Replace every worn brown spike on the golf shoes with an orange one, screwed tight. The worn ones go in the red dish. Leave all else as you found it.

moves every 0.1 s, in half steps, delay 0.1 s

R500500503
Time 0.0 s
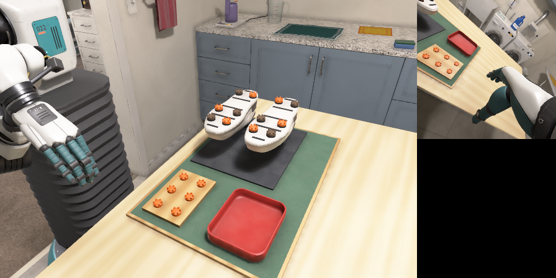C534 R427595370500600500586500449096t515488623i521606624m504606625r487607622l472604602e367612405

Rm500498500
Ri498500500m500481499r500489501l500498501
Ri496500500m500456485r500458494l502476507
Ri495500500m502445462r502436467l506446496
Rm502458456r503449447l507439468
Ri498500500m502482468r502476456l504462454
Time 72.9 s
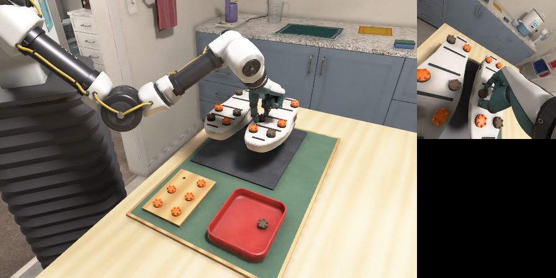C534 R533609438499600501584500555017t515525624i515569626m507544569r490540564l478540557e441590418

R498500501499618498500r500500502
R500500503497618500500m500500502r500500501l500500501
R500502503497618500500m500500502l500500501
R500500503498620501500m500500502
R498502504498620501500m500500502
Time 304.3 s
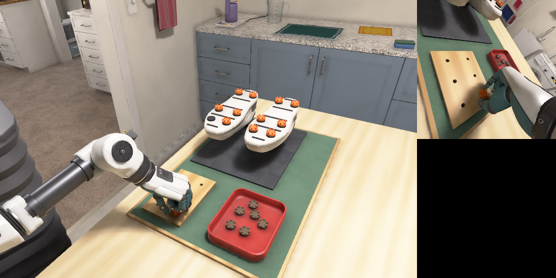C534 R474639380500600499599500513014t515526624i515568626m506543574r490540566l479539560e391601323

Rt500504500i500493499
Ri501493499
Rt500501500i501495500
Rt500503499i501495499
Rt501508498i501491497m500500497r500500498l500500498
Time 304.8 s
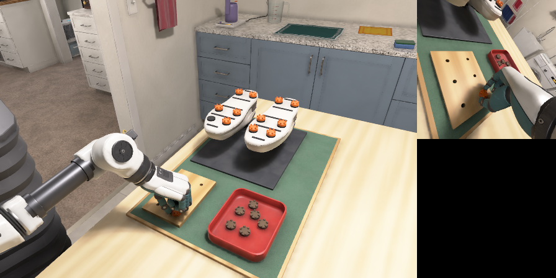C534 R474639380500600499599500513010t515528624i515564626m506543574r490540566l479539560e391601323

Rt501511497i502488496r500500497l501500497
Rt501511497m500500497
R498500501t501512497m500500497r500500497l501501497
R498494501m500500497r500500497
R500484503500494500500t501511497i501489497m500500497l500500498
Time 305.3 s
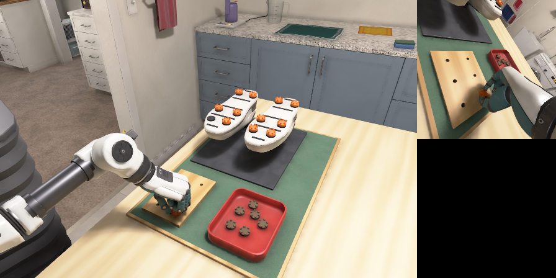C534 R474639380500600499599500513009t515529624i516563625m506543570r490540561l479540555e391601322

R501470502500486500500m500500497r500500497l500500498
R502456509500472500500
R506444519500460500500m500500497r500501497l500501498
R512438535500448500500
R517436549500440500500m500500497l500501498
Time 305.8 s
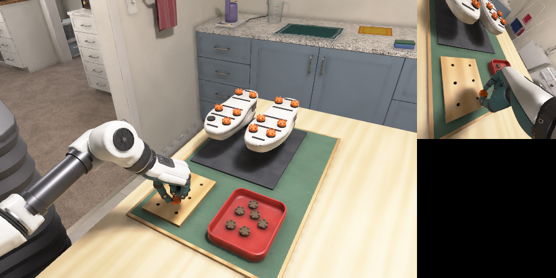C534 R476627383500600499592500539009t515529624i515563625m506543565r491541558l479541553e402592312

R520436559501436502500m500501498r499501499
R521436564501432502500
R523438562500434500500
R524440564500434500500m500501499r500501499
R523442565501434502500
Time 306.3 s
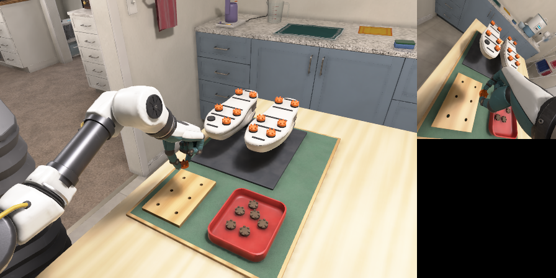C534 R481611398500600499556501583009t515530624i515563625m506545563r490542557l478541551e422583315

R524442567501432502500
R525450568500434500500
R527458577502432499500
R529472581502432499500
R528484584500434500500
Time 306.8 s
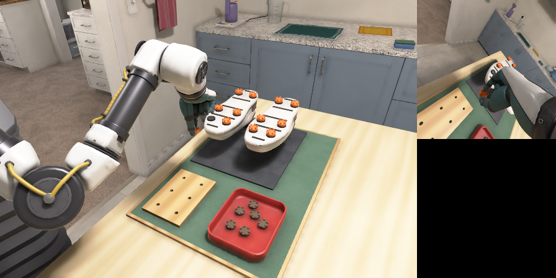C534 R488599415500600500501500600010t515530624i515563625m506545562r490542556l478541551e435586346

R528492584500434500500
R529498581500436500500
R526500575500442497500
R523502565500448497500
R519504558500454497500
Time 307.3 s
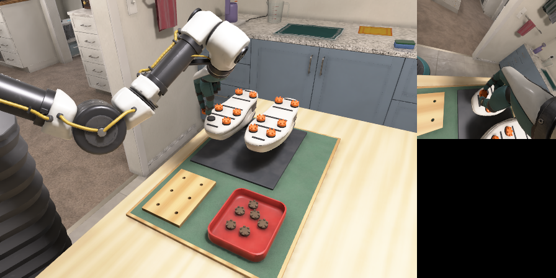C534 R495598435500600500450500587010t515530624i515563625m506545562r490542556l478541551e443573382

R514510543500462500500
R508516530500472500500
R502516514499484498500
R500512506
R497508500
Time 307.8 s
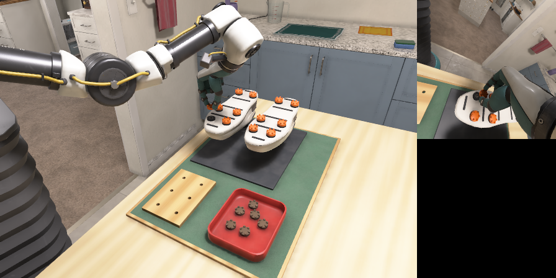C534 R497601442500600500433500574010t515530624i515563625m506545562r490542556l478541551e446560394

hold
hold
hold
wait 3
R496500498
hold
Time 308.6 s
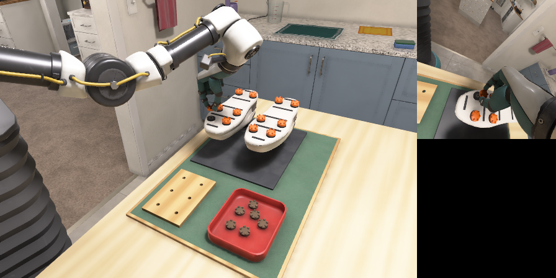C534 R497601442500600500433500574010t515530624i515563625m506545562r490542556l478541551e446560393

hold
hold
R497508500500498500500
R497514500
R496524498500496500500
R494528500502494499500
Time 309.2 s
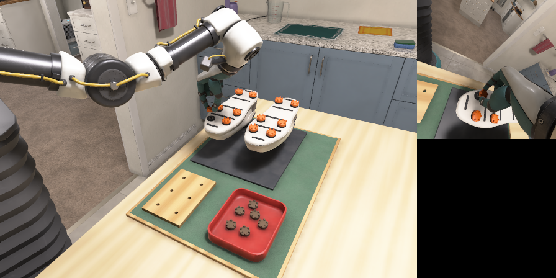C534 R497603442500600500432500573010t515530624i515563625m506545562r490542556l478541551e446560394

R496524501500494500500
R498514501500496500500
R498504501
hold
hold
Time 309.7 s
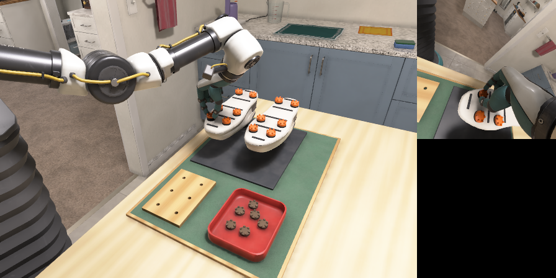C534 R497607442500600500430500571010t515529624i515563625m506545562r490542556l478541551e446559394

R498502501500522500500
R498502501500546500500
R497502500502564499500
R497502500502580499500
R498502501500594500500
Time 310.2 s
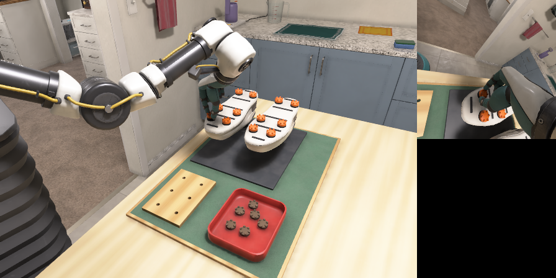C534 R497607442500600500463500593010t516529624i515563625m506545562r490542556l478541551e440575385

R498502501500606500500
R498502501500612500500
R498502501500616500500
R498502501500616500500
R498502501499616498500
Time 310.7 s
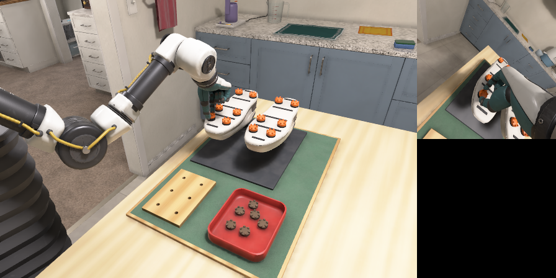C534 R497607442500600500556500583010t515529624i515563625m506545562r490542556l478541551e424591383

R500502500499614498500
R500502500497616500500
R500502500497618500500
R500500500497616500500
R499500498499618498500
